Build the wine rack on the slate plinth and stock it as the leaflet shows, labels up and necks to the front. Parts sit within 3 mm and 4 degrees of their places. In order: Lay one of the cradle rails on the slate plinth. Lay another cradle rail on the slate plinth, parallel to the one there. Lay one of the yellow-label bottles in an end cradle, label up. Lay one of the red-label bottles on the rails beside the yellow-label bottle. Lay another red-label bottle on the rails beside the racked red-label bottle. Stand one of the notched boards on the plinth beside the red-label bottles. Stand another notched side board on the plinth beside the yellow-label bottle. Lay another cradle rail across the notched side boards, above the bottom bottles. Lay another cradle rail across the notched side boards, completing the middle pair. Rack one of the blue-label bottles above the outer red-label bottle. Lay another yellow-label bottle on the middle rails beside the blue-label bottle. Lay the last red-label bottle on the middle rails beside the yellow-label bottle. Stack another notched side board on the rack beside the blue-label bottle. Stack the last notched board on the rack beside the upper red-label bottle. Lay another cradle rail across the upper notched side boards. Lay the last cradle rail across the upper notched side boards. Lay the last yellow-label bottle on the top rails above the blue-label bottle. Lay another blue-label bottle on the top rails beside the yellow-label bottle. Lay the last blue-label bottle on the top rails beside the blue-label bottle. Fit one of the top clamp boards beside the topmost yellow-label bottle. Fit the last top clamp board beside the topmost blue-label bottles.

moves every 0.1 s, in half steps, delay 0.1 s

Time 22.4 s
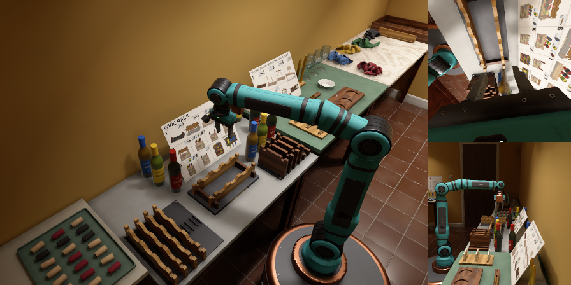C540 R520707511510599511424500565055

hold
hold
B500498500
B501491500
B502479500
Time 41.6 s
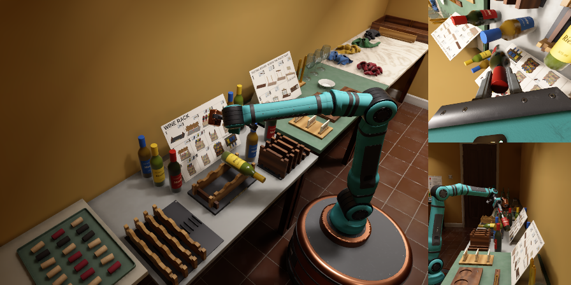C540 R537709532513564576488577437029

R510510364553430503500
R510520362550430507500
R513538359549430512500
R516556357548430516500
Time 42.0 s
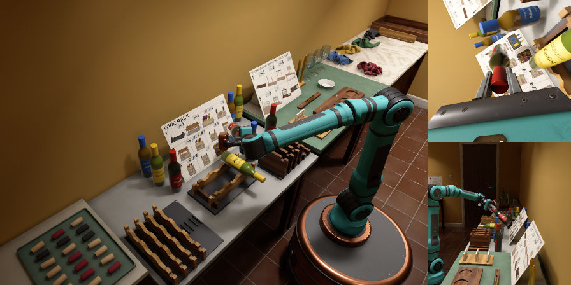C540 R538711513482542589507591459029

R520580360546434520500
R523596366541438521500
R525610379534444522500
R526614396529452521500
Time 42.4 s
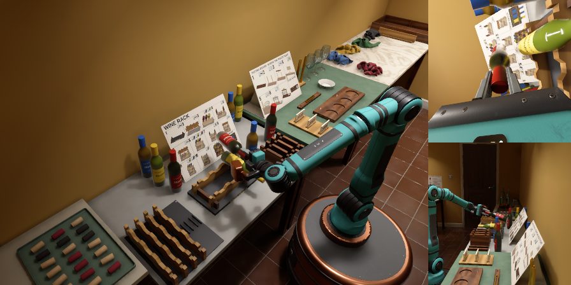C540 R540723490445516582508599487029

R523600424519466518500
R519580449515478514500
R512548474
hold
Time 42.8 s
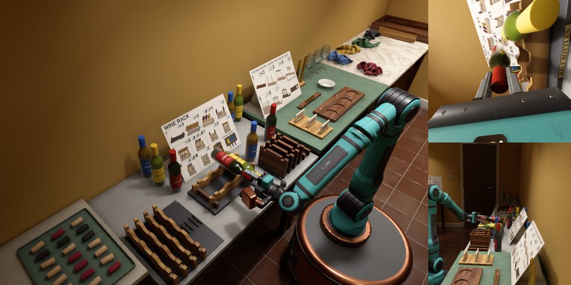C540 R542737478430504571503600497029

R504506498
hold
hold
R503494500
